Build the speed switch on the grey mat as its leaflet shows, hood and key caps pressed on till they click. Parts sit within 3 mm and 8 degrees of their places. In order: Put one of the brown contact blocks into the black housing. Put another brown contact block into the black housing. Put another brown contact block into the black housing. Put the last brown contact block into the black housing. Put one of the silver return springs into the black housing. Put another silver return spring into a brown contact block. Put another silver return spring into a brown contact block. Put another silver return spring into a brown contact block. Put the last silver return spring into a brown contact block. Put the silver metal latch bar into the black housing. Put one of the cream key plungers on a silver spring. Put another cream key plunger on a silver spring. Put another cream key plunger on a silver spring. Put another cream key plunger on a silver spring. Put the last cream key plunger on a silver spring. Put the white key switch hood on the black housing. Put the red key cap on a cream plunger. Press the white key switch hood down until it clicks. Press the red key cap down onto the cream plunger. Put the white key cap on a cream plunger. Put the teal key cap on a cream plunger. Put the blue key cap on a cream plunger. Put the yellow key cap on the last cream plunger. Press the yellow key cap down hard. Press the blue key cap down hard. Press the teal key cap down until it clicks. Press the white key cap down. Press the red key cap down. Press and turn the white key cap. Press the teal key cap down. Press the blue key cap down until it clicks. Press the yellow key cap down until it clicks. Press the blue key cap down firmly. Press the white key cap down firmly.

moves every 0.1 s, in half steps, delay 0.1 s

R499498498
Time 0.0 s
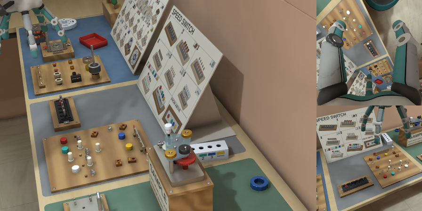C530 R406627567500600500465500594158t500410647i585472647m553573647r447573647l415472647e355527487

Ri502499499l498499499
R499498496i510497495l490497495
Ri519494489l481494489
Ri518494489l482494489
Ri516495489l484495489
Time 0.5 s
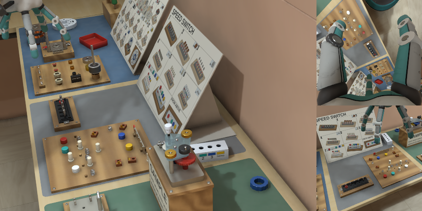C530 R406627567500600500465500594158t500410647i598468640m553573647r447573647l402468640e355527487

Ri512496491l488496491
hold
hold
R499500498
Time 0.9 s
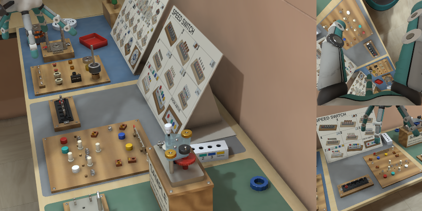C530 R406627567500600500465500594158t500410647i612463630m553573647r447573647l388463630e355527487

R505508496t500504500m498497500r502497500
R511520494t500507500m496494500r504494500
R521540493t500510500m494492500r506492500
R533560491t500510500m494492500r506492500
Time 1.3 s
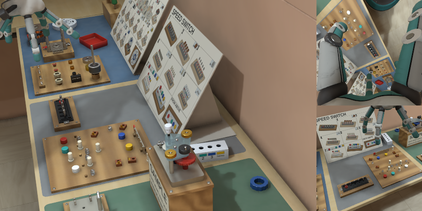C530 R407631566500600500465500594152t500416647i613463629m550568647r450568647l387463629e356528488

R541578489t500509500m494492500r506492500
R546586487t500507500m498497500r502497500
R542580488502498499500m498497500r502497500
R534566489t500498500m498497500r502497500
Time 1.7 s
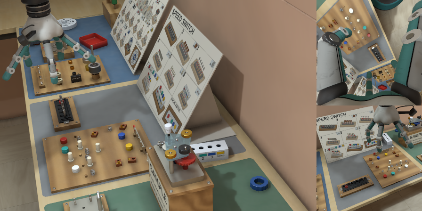C530 R417649565499600500464500593132t500427647i613463629m544560647r456560647l387463629e363531495

R522546491t500510502i498501502m490487501r510487501l502501502
R511526494t500499500i500501500m499499500r501499500l500501500
R503510497t500500499i500500499m501501499r499501499l500500499
Ri501499499m504505499r496505499l499499499
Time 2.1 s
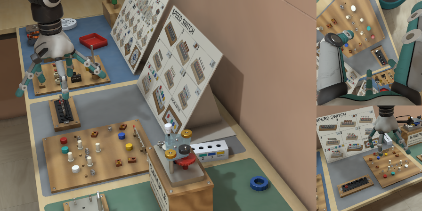C530 R422658564500600500464500593120t500430648i612464630m539554648r461554648l388464630e369535500

Ri501499499l499499499
hold
hold
Ri501500499l499500499
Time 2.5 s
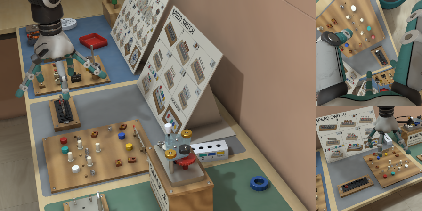C530 R422658564500600500464500593127t500428647i612463630m542558647r458558647l388463630e369535500

hold
R499496496
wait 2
R499498496
hold
R501498496t500504500i502499498m498497500r502497500l498499498
R503500495t500508500m496495500r504495500
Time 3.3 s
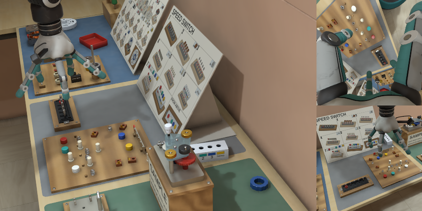C530 R422658563500600500464500593127t500428647i611464631m542558647r458558647l389464631e369535500

R506506492t500510500m494492500r506492500
R509510489t500509500m494491500r506491500
R514514485500502500500t500507500m493491500r507491500
R520520483500504500500t500505500m493491500r507491500
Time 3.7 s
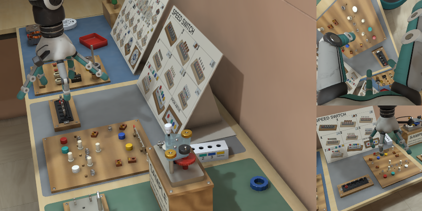C530 R423659562500600500464500593108t500438647i613463629m537550647r463550647l387463629e370535500

R525526479500506500500t500505500m493490500r507490500
R529528474500508500500t500506500m493490499r507490499
R533532471499508498500t500508500m493490495r507490495
R534534470499508498500t500509500m493490491r507490491
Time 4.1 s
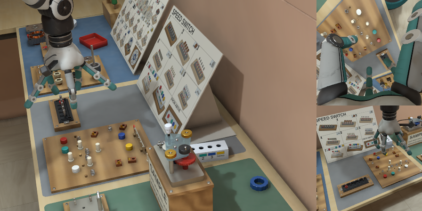C530 R429665558499600500468500595085t500445647i613463629m528539647r472539647l387463629e375537501

R535534472500510500500t500510498m494491489r506491489
R535534472500510500500t500511494m494492491r506492491
R534534470501510497500t500511490m494492494r506492494
R534534470501510497500t500510489m494492498r506492498
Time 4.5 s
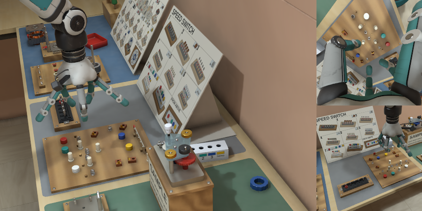C530 R437674552499600500475500597057t500457644i613463629m520527635r480527635l387463629e382541502

R534534470500510500500t500510492m498497499r502497499
R535536472500508500500t500510496m498497500r502497500
R534536470500508500500t500508499
R536534469499510498500t500500502m499498499r501498499
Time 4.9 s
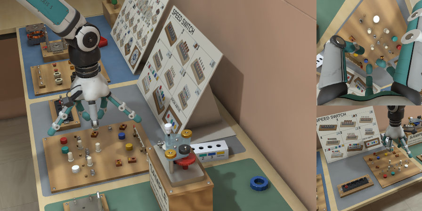C530 R445682546499600500482500598038t500471633i613463629m515521633r485521633l387463629e389546503

R534534470499510498500t500498500i498501502m496495497r504495497l502501502
R533532472500508500500t500496499i500501500m499500500r501500500l500501500
R530530476500508500500t500501499m500501501r500501501
R525528479501506497500t500505499i501500499l499500499
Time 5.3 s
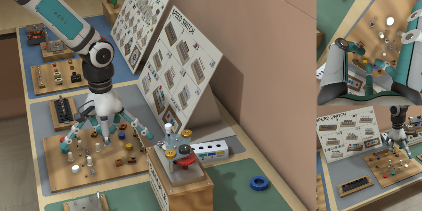C530 R453690540499600500489500599032t500471633i612464630m513518631r487518631l388464630e396552502

R517526482501504497500t500507497i498500501m498497498r502497498l502500501
R511522488500504500500t500502500i500499500m501500500r499500500l500499500
R506516494t500501500
R503510495
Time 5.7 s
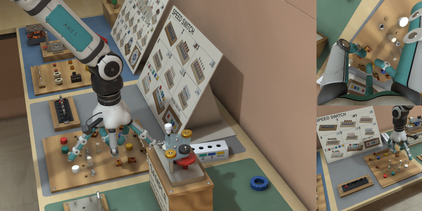C530 R457696536500600500493500600028t500477631i611464630m513518632r487518632l389464630e401556502

R499504496
hold
hold
R499512498499498498500
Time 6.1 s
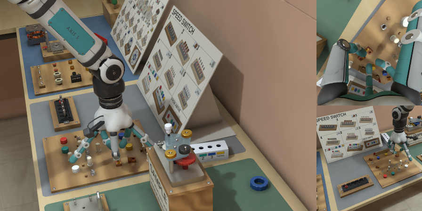C530 R458698536500600500493500600031t500476632i613463629m514519632r486519632l387463629e402557503

R499524498499496498500
R499530498500496500500
R499530498502496499500
R499526498
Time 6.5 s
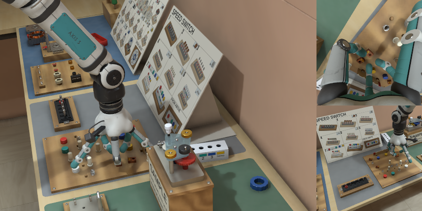C530 R458703536500600499491501600031t500476632i613463629m514519632r486519632l387463629e404560504

R499520498
R499514498
R499508498
hold
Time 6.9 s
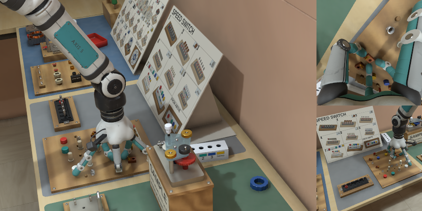C530 R458708536501600500490500599031t500476632i613463629m514519632r486519632l387463629e406563505

R499502496
Rt500499501m500501501
Rr500501501
Rt500501501m499500501r501499501
R497500497t500504501m497497501r503497501
R497498497r503496500
Rt500505500m497496500r503496500
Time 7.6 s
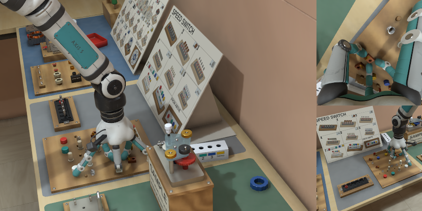C530 R458708536501600500490500599025t500480633i613463629m512517633r488517633l387463629e406563505

Rt500505500m497496500r503496500
Rt500500499m497496500r501498500
Rt500501498m499499498r501499498
Ri497501503m499499498r501499498l503501503
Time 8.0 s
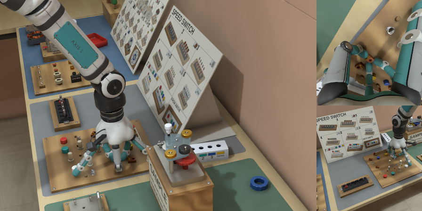C530 R458708536501600500490500599021t500481633i613463629m511515633r489515633l387463629e406563505

Rt500504498i496502504r501498498l504502504
Ri496502504m500498500r501499500l504502504
R499494498t500502500i497501503l503501503
R499484498
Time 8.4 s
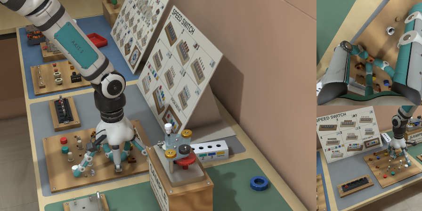C530 R458708536500600500490500599020t500482632i609465633m511516633r490514632l391465633e406563505

R497470499i498501502m498497498l502500501
R490448509
R483434525500502500500t500502499r501499499l501501501
R467442548500508500500l504502503
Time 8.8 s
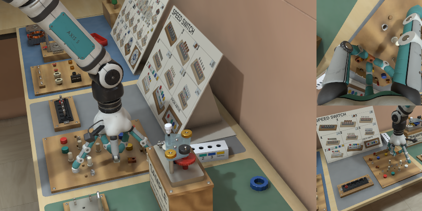C530 R457699538501600500490500600019t500482633i607465634m511515633r490513632l394465635e403559504

R453460570500518500500
R443480584501534502500l503501502
R439492591501548502500l502500501
R438498596500558500500
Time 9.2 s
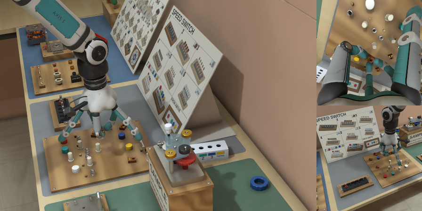C530 R446692555500600500510500599019t500482633i607466635m511515633r490513632l397467637e394554509

R435500597500564500500
R435500597503564501500
R435500597503564501500
R434500595502564499500
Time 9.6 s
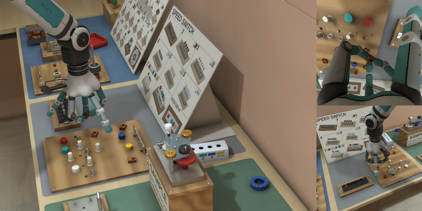C530 R432693577500600500555500583019t500482633i607466635m511515633r490513632l399467638e387557520

R435500597502566499500
R435500597503566501500
R436500594503562501500
R442502586502552499500
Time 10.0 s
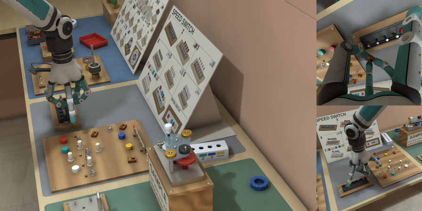C530 R417693599500600500589500546019t500482633i607466635m511515633r490513632l399467638e380563530

R450506573502540499500
R469512546503524501500
R484514522501512502500
R494508508
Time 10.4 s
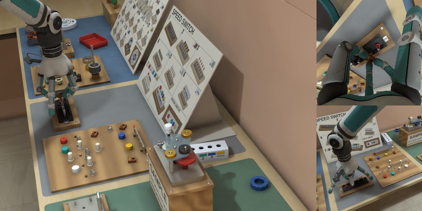C530 R408696613500600500598500522019t500482633i607466635m511515633r490513632l399467638e375570538

R498502501502502499500
hold
hold
R498496494502518499500
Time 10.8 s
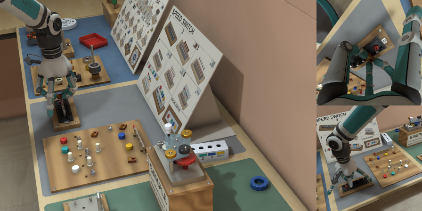C530 R408697614500600500598500520019t500482633i607466635m511515633r490513632l399467638e375572539

R498498492501534502500
R498498492501524502500
R498500494500508500500
R499500496
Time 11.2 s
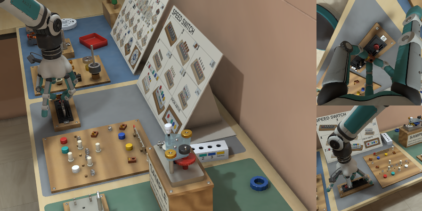C530 R407697613500600500600500504019t500482633i607466635m511515633r490513632l399467638e375571539

R499504498
R499508498
R499510498
R499508498
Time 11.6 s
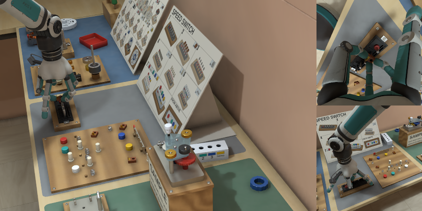C530 R407698613500600500600500503019t500482633i607466635m511515633r490513632l399467638e375572539

R499508498
hold
hold
hold
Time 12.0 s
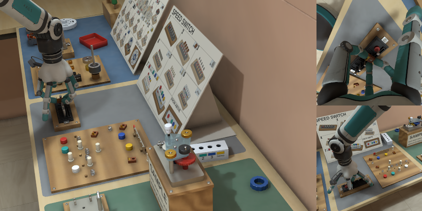C530 R407700613500600500600500504019t500482633i607466635m511515633r490513632l399467638e375573540

R499504496r500501500l499500500
R499510498t500501499i500499499r500501501l498500499
R499510498i501499499l498500498
R499504498i502499498m498498499l497499498
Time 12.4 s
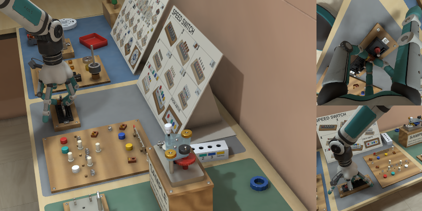C530 R407702613500600500600500504020t500482633i606466636m511515633r490514632l397467637e375574540

R499500496i504499497r500499500l497499497
Rt500501500m499499499l497499498
Ri503499497l498499498
hold
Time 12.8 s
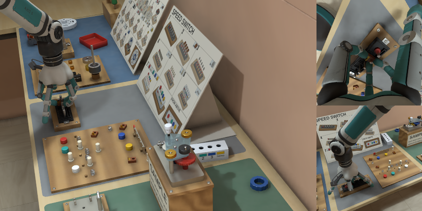C530 R407702613500600500600500504020t500481633i608465633m511515633r490514633l394466635e375575541

Rr500500499
Rt500500499i500500501m500499500r500501500
Rt500499500m500501500l501500501
Rr499501500
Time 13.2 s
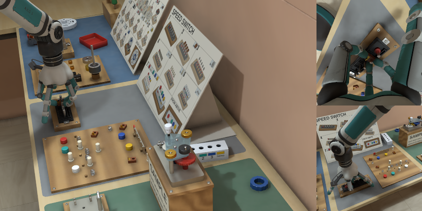C530 R407703613500600500600500504020t500481633i610464632m511515633r490514632l393465634e375575541

Rt500499500m501501500
Rt500498500m501501500r498501500
Rt500497500m502503500r498503501
Rt500497500r497503501
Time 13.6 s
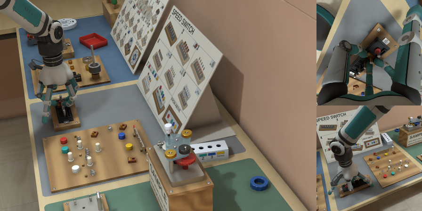C530 R407703613500600500600500504023t500479633i607465634m512517633r489515632l394465635e375575541

Rr497503500
Rr499501500
hold
hold
R499484498t500499500i503499497m501500500r499501500l497499497
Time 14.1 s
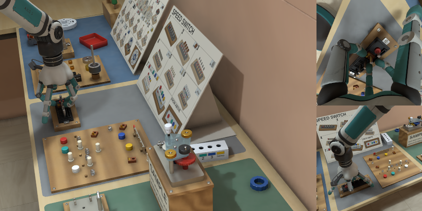C530 R407703613500600500600500504029t500477633i607465634m513519633r487518633l394465635e375575541

R502470493i504499496l495499496
R515456476
R534454455l497499497
R549464436500502500500l499500498
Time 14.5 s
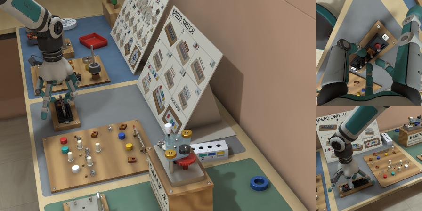C530 R409697611500600500600500504031t500476633i607465634m514519633r486519633l389464631e376570538

R561480422500504500500l498499498
R567492413500506500500l498499498
R570498410500508500500
R569500408498508501500l498500498
